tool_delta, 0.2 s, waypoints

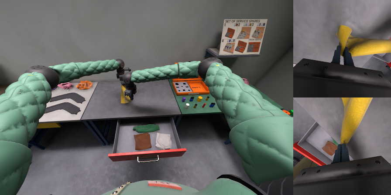R -127 603 597, 0 100 0, 40 0 92, 1. L -236 598 805, 0 100 0, 28 0 -96, 11. Base. Head -5 44. Camera 1580, 0 70 71, 100 0 0

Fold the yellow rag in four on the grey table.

R485510516500500501499 L518501515500500500496 B499500500 E499500
